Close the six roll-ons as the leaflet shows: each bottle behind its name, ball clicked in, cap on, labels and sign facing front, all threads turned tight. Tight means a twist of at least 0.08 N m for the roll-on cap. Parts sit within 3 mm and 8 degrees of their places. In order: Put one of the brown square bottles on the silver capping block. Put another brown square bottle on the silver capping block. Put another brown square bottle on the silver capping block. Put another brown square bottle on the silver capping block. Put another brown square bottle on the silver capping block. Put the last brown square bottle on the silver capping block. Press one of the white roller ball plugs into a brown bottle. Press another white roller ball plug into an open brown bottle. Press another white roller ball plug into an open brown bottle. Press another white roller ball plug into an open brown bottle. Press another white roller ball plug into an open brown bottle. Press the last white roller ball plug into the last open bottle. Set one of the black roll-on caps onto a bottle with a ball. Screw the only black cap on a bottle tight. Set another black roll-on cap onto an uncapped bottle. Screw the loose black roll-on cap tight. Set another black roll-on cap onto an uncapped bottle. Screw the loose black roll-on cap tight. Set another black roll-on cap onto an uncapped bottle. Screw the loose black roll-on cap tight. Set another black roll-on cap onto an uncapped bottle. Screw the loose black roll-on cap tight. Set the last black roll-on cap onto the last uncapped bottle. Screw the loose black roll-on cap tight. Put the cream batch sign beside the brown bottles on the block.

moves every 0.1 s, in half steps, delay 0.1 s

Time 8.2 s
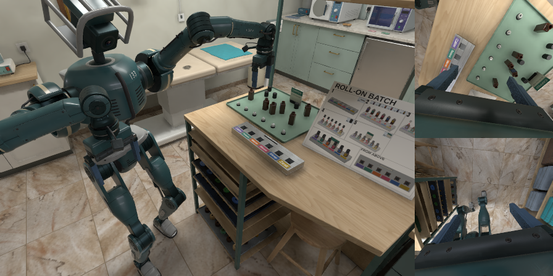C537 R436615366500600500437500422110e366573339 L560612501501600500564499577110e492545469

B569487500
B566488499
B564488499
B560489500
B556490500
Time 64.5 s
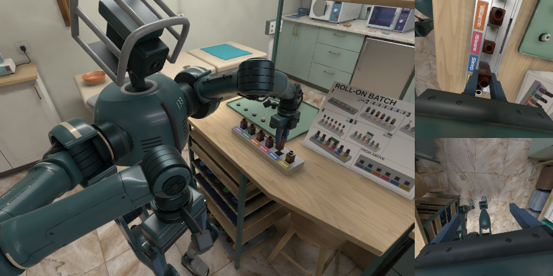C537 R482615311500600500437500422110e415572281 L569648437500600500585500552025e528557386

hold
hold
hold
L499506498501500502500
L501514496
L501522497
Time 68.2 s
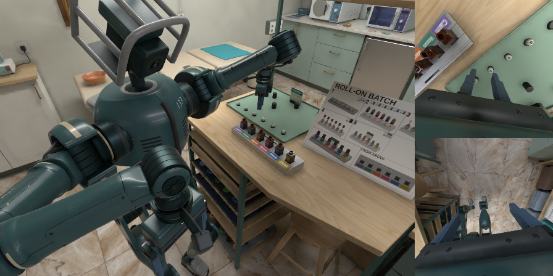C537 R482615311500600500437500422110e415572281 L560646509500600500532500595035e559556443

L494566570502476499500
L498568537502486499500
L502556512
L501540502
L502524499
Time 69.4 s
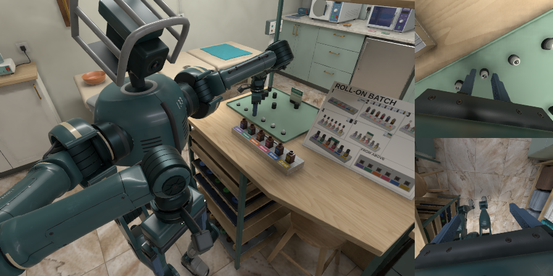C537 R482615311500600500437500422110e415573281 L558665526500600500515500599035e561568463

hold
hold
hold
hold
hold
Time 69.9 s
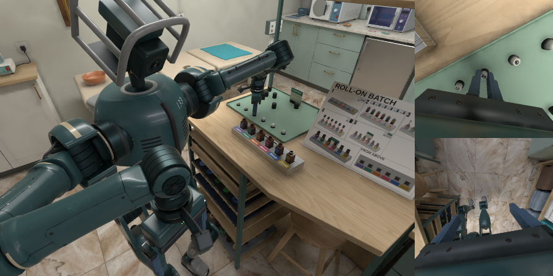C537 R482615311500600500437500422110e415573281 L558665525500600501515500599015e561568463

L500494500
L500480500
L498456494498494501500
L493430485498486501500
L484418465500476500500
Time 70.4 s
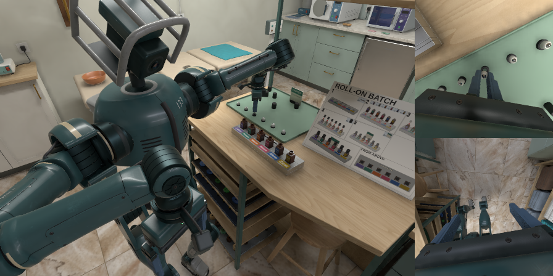C537 R482615311500600500437500423110e415573281 L558659525500600500512500599015e561567461

L472426442500468500500
L461442422500464500500
L457460411498464501500
L454474406498464501500
L454486406499464503500e479482412
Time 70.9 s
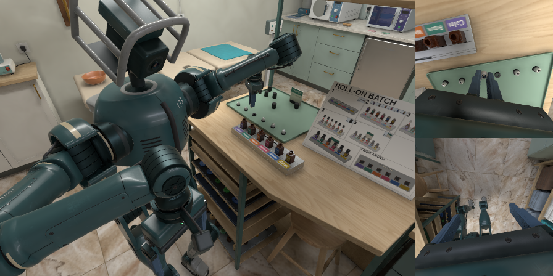C537 R482615311500600500437500423110e415572281 L549643507501600500482500598015e559557441

L455494412499462503500e479488418
L462500426499464503500e481496432
L471506446500468500500
L483512468500474500500
L492512484498482501500
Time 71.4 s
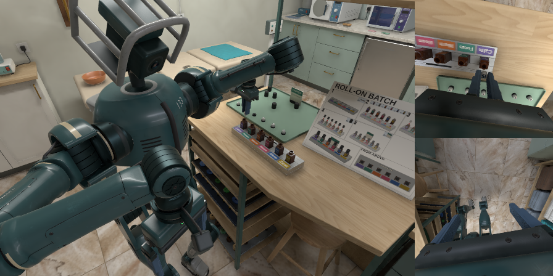C537 R482615311500600500437500423110e415572281 L540642487500600500452500588015e554555422

L498510494
L499506498
hold
hold
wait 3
L499502503
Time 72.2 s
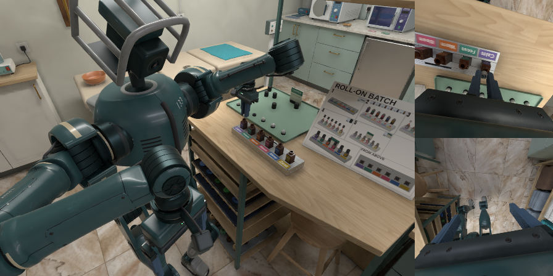C537 R482615311500600500437500422110e415572281 L539644486500600500448500585015e555556421

L498504507502500499500
L498506507
L499506504
L501506502
L500508500
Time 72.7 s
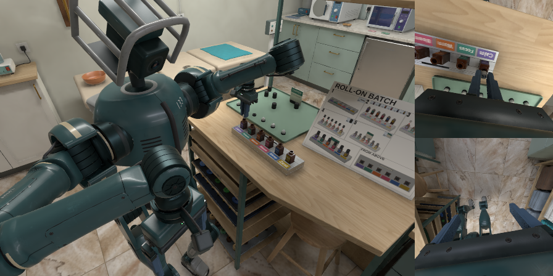C537 R482615311500600500437500423110e415572281 L539645487500600500448500585015e555556422

L500510500
L498512501
L500512500
L500512500
L500510500
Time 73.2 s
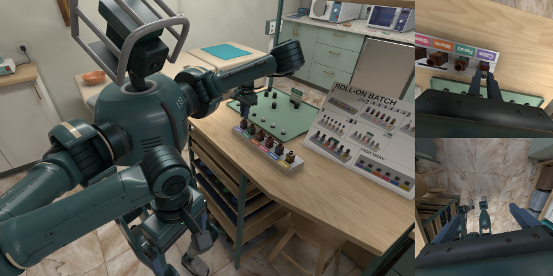C537 R482615311500600500437500423110e415572281 L539648487500600500448500585015e556558423

L500514500
L500518500
L501500502
hold
hold
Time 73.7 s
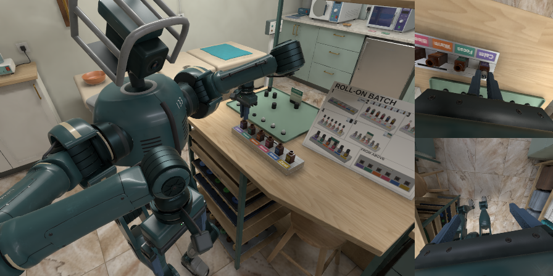C537 R482615311500600500437500423110e415572281 L539648487500600500448500585015e557558424

hold
hold
L500500500
L500500500501500502520
hold
L499500498
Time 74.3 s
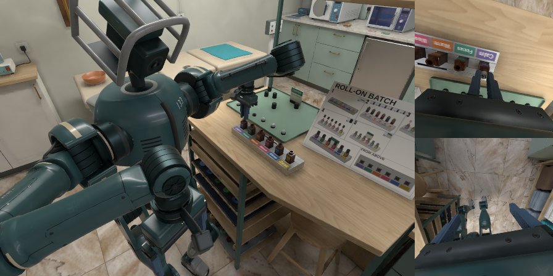C537 R482615311500600500437500422110e415572281 L539648487500600500448500585018e557558424

hold
L500498500
L500488500
L501476502
L508462506
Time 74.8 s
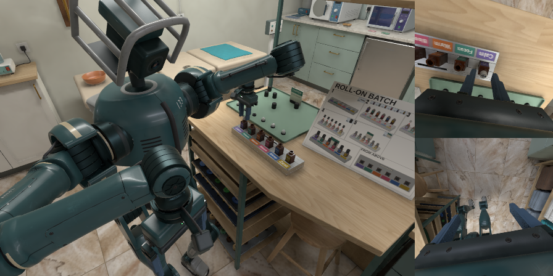C537 R482615311500600500437500422110e415572281 L539648487500600500448499585035e556558423

L520454514
L541464535
L561486551
L574504562
L579518566e526522559
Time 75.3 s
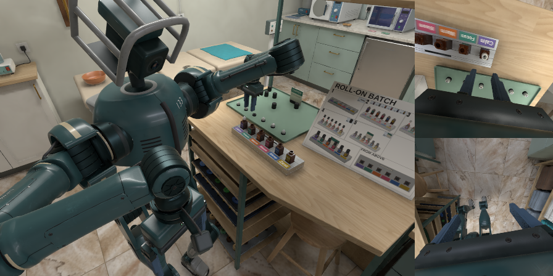C537 R482615311500600500437500423110e415572281 L547639494500600500448499585035e556557424

L574534562500500500500e525528563
L568552557e525536561
L553570543
L535582528
L518578515
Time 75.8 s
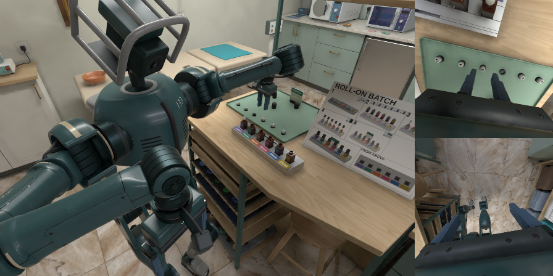C537 R482615311500600500437500422110e415572281 L565649509499600500448500585035e563566440

L506564506
L500544500
L498528501
L500516500
L500510500
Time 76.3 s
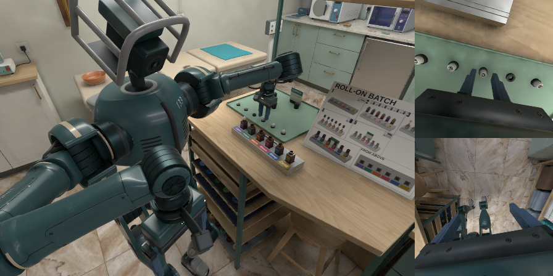C537 R482615311500600500437500423110e415572281 L567664511499600500448500585035e565573446

hold
hold
hold
L500500500500500500465
hold
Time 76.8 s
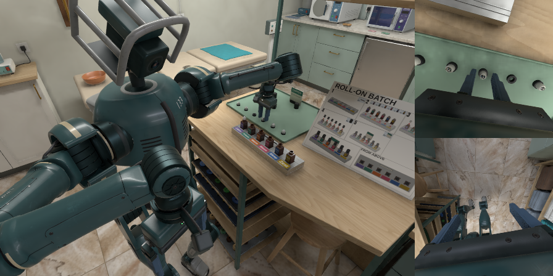C537 R482615311500600500437500423110e415572281 L567666511499600500448500585035e565574446

hold
hold
hold
hold
L500494500
L500480500
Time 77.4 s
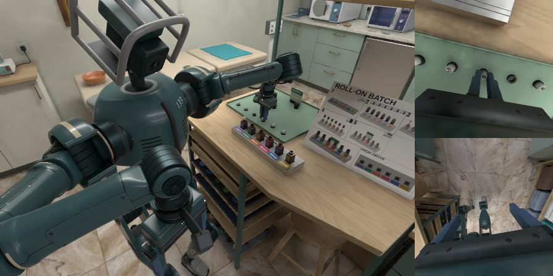C537 R482615311500600500437500422110e415572281 L567666511500600500448500585015e565574446

L499460496
L494436489
L484422472
L471424451
L460438431
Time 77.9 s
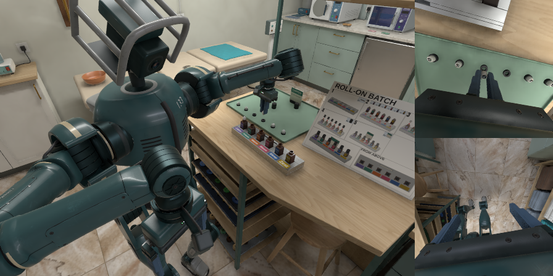C537 R482615311500600500437500422110e415572281 L566653508500600500448500585015e563567440

L454456419e466458419
L451472411
L449482410
L451492417
L459500429
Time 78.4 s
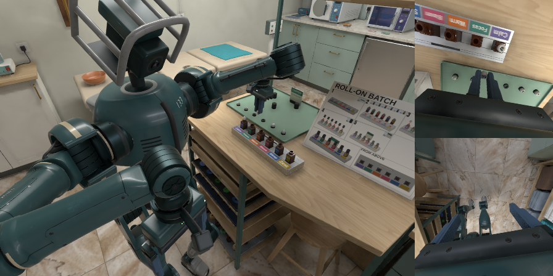C537 R482615311500600500437500423110e415572281 L554642487500600501448499585015e555558418

L470506449
L482510470
L490512484
L496510493
L499506498
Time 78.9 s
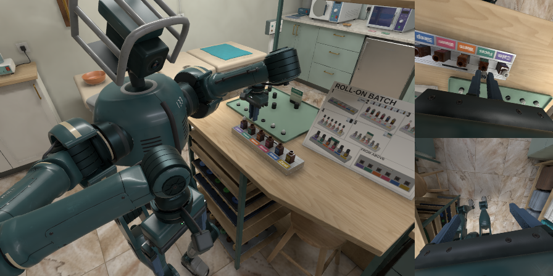C537 R482615311500600500437500422110e415572281 L547643475499600500448499585015e549558407

hold
hold
L500500500
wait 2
L500502500499500498500
L499506498
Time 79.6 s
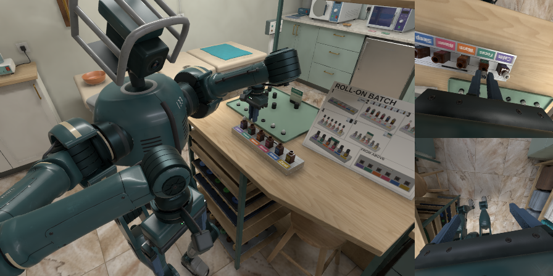C537 R482615311500600500437500423110e415572281 L546644475499600500448500585015e549558407

L497510499
L497512499
L500512500
L500512500
L500512500e503498508
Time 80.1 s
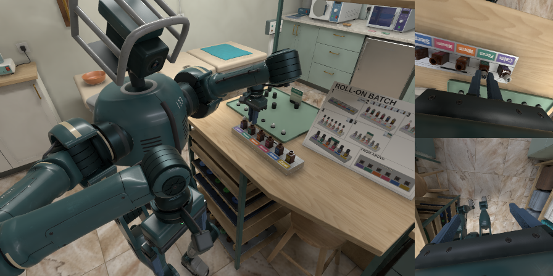C537 R482615311500600500437500423110e415572281 L546647475500600500448500585015e550559407

L500510500e503498508
L500510500
L500512500
L500514500
L501518502500500500500
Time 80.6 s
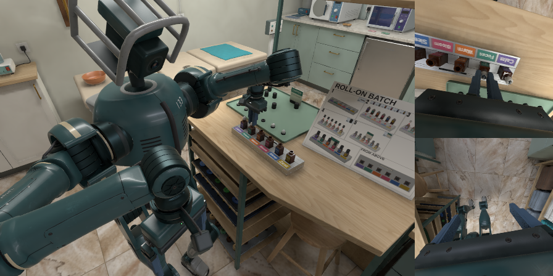C537 R482615311500600500437500423110e415572281 L546649474500600500448500585015e550559408

L501500502
hold
L500500500
hold
hold
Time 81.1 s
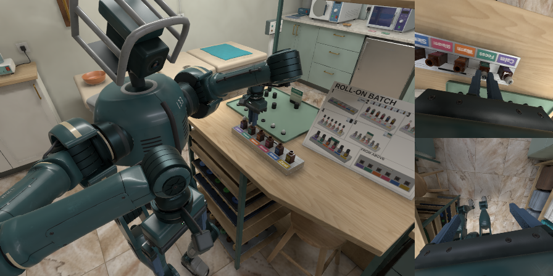C537 R482615311500600500437500422110e415572281 L546649475500600500448500585015e551559409

hold
L500498500500500500520
hold
hold
hold
hold
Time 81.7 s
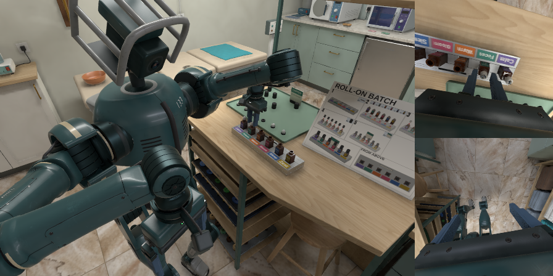C537 R482615311500600500437500422110e415572281 L546649475500600500448500585033e550559408

L500490500
L501476502
L508460506
L519454513
L544466530
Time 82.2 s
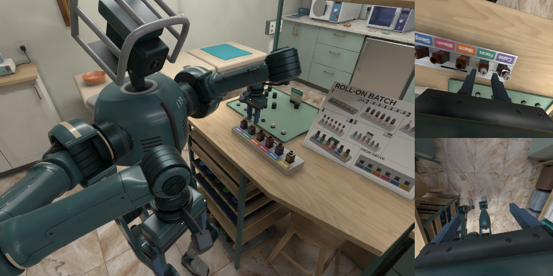C537 R482615311500600500437500422110e415572281 L546645475500600500448500585035e549557407

L566484545
L578504556e537514553
L581516559e539520561
L578532556e539530561
L574550549e538540557
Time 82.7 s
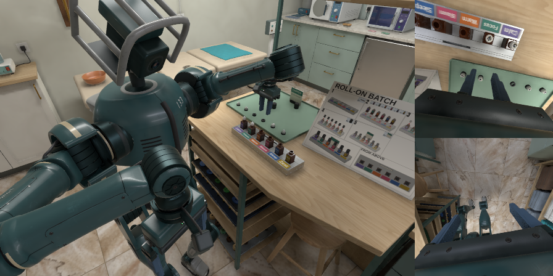C537 R482615311500600500437500422110e415572281 L563641487500600500448500585035e555559417

L557570538e534546550
L538582525e527544542
L519576513
L506562504
L501544502
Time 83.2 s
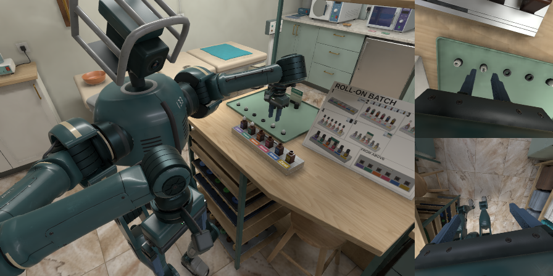C537 R482615311500600500437500422110e415572281 L576658496500600499448500585035e563570430

L500530500
L500516500
L500508500
hold
hold
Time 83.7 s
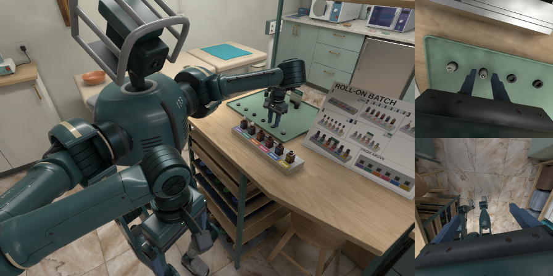C537 R482615311500600500437500423110e415572281 L576666496500600500448501585035e564574432

hold
L500500500500500500466
hold
hold
hold
hold
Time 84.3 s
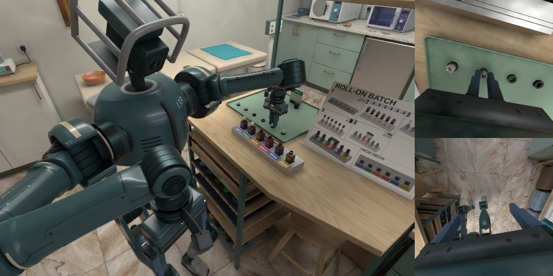C537 R482615311500600500437500422110e415572281 L577666496501600500448501585016e564574432

hold
L500494500
L500482500501500502500
L497460497
L492434490
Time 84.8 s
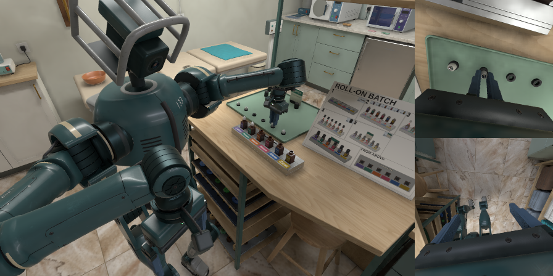C537 R482615311500600500437500422110e415572281 L576663496500600500448500585015e564573431

L483422474
L470424453
L457438436
L449454424
L445472417e445470419
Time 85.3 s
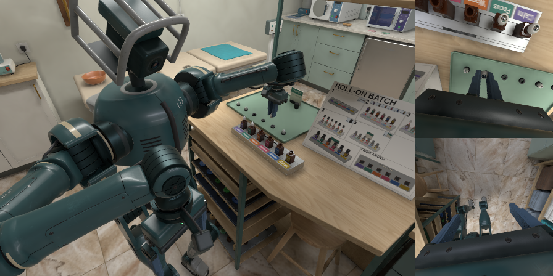C537 R482615311500600500437500422110e415572281 L570646487500600500448500585015e557563418

L444484415e440476417
L448492420e442486427
L455500435e450494439
L468506454e464502457
L480510473e479502475
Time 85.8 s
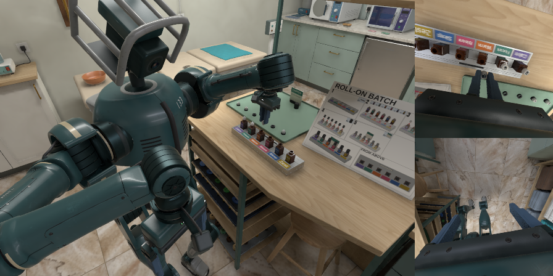C537 R482615311500600500437500423110e415572281 L556642465500600501448499585015e542558398

L490512484e490502489
L496508493
L499504498
hold
hold
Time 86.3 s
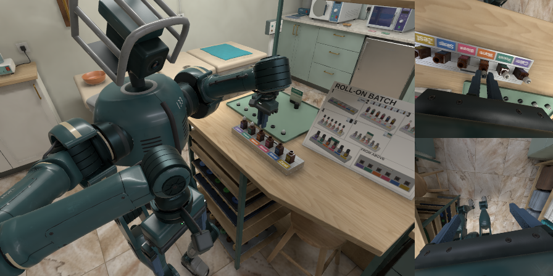C537 R482615311500600500437500422110e415572281 L554644462500600500448500585015e540559395

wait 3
L500504500
L500508500
L500510500
L500510500501500497500
L500512500
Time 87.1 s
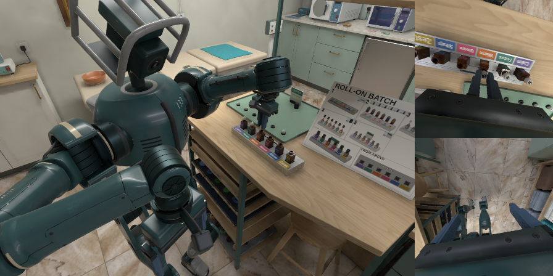C537 R482615311500600500437500422110e415572281 L554645462500600500448500585015e540559395

L500512500500500500500
L500512500
L500512500
L500510500
L500510500
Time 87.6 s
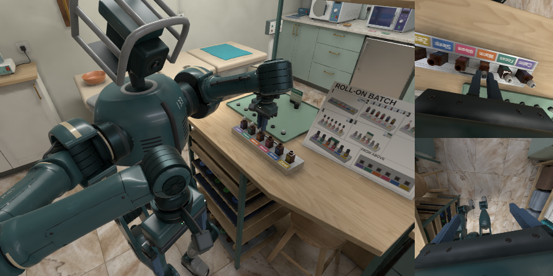C537 R482615311500600500437500422110e415572281 L554648462500600500448500585015e542561395

L500514500
L500518500
L503500501500500500500
L500498500
hold
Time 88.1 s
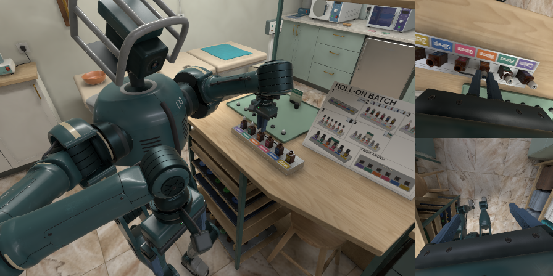C537 R482615311500600500437500423110e415572281 L554649462501600500448500585015e542562395

hold
hold
hold
L500500500500500500520
hold
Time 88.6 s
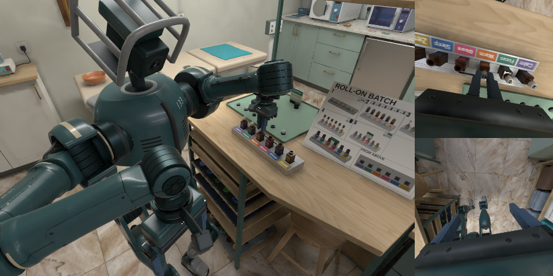C537 R482615311500600500437500423110e415572281 L554649462501600500448500585015e542562395

hold
hold
hold
L500490500499500503500
L500476500
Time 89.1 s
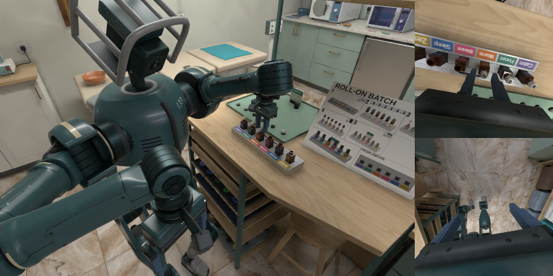C537 R482615311500600500437500422110e415572281 L554649462500600500448500585035e542562395

L508462506
L518454511
L542464526
L568482540
L584502548e550510555
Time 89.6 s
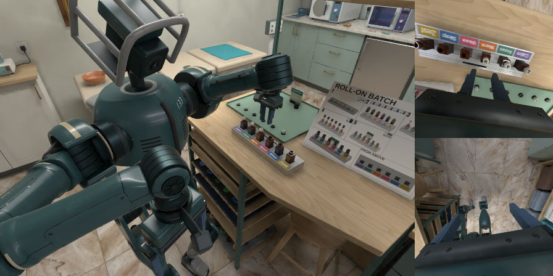C537 R482615311500600500437500423110e415572281 L560639466500600500448500585035e541558397

L587516553e554518560
L584534550e554530560
L576550544
L560568535
L540582525
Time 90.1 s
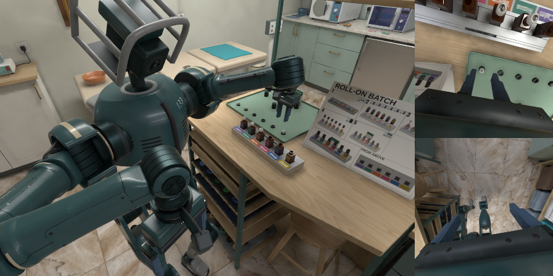C537 R482615311500600500437500422110e415573281 L582647478499600500448500585035e555565412

L522580514
L508566506
L500546500
L499530498
L500516500
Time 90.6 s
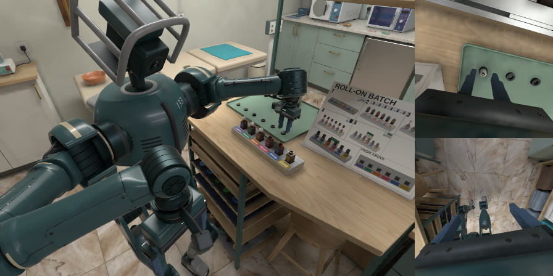C537 R482615311500600500437500423110e415573281 L586664481499600500448500585035e561576418

L500510500
hold
hold
hold
L500500500500500500466
hold
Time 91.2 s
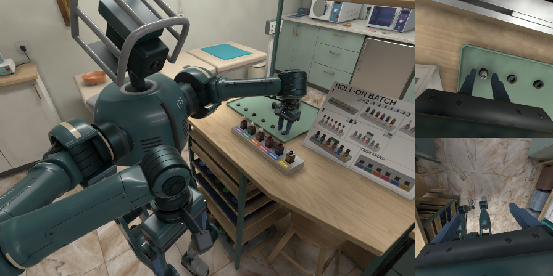C537 R482615311500600500437500423110e415572281 L586666481500600500448500585035e562577419

hold
hold
hold
hold
L500496500
L500484500
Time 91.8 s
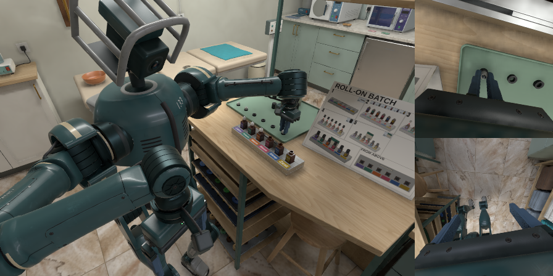C537 R482615311500600500437500422110e415572281 L586666481500600500448500585015e562577419

L499464498502500499500
L493438492
L485422480e473448471
L470424462
L456434443
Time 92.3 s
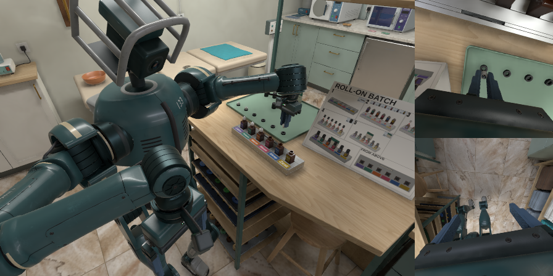C537 R482615311500600500437500423110e415572281 L584654479500600501448499585015e558570414

L447452429
L442468422
L438482422
L442490427e430484435
L452498438
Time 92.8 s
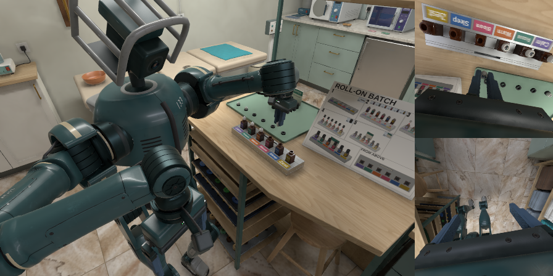C537 R482615311500600500437500422110e415572281 L570642461500600501448499585015e542562396

L466504455
L478510472
L489512485
L496510495
L499506498
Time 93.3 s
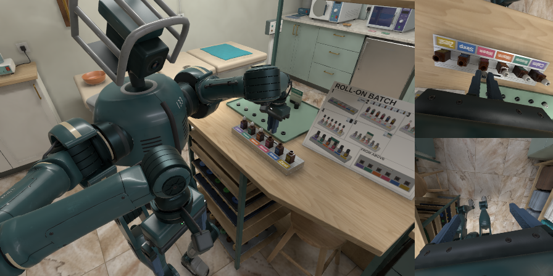C537 R482615311500600500437500422110e415572281 L562643450500600501448499585015e532561386

hold
hold
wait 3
L500502500
L500506500
L498510501498500501500
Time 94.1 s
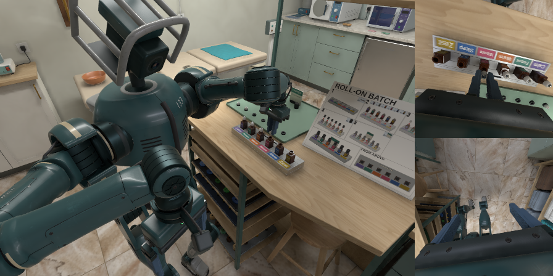C537 R482615311500600500437500423110e415572281 L562644450500600501448499585015e532562386

L498512501
L500512500
L500512500
L500512500
L500512500
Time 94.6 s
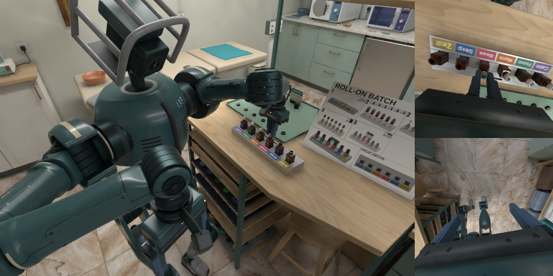C537 R482615311500600500437500423110e415572281 L562648450500600500448500585015e533563387

L500510500
L500510500
L500514500
L500518500
L503502501
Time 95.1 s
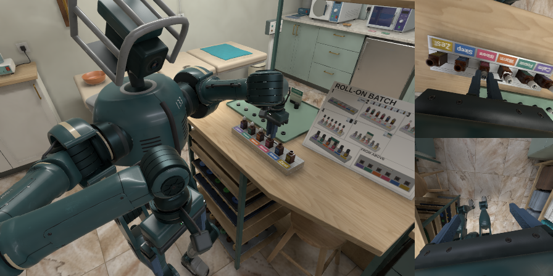C537 R482615311500600500437500422110e415572281 L562649450500600500448500585015e534564387

L501500502500500500500
L500500500
hold
hold
hold
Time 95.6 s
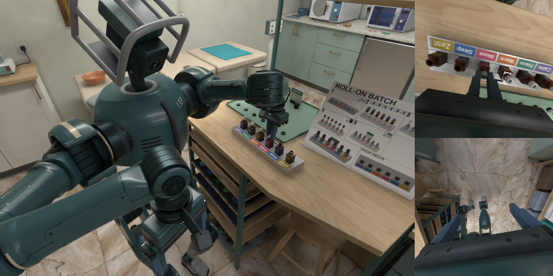C537 R482615311500600500437500423110e415572281 L562649450500600500448500585015e534565387

L500500500500500500520
hold
hold
hold
hold
L500488500
